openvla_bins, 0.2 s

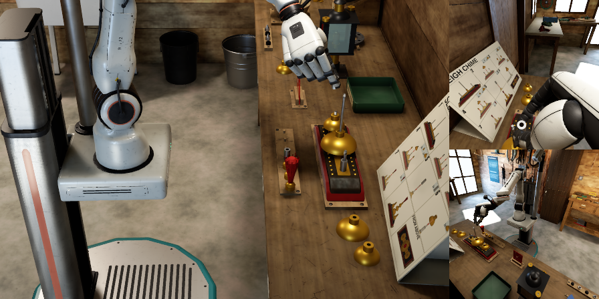R 288 -185 1630, 56 71 43, -11 57 -81, 2, tips 21 49 176, 23 82 178, 10 64 90, -14 61 79, -31 60 72. Base. Camera 1040, -1 -82 -57

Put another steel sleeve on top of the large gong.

132 129 126 128 128 128 0 128 128 128 128 128 128 128 128 128 128 128 128 128 128 128 128 128 128
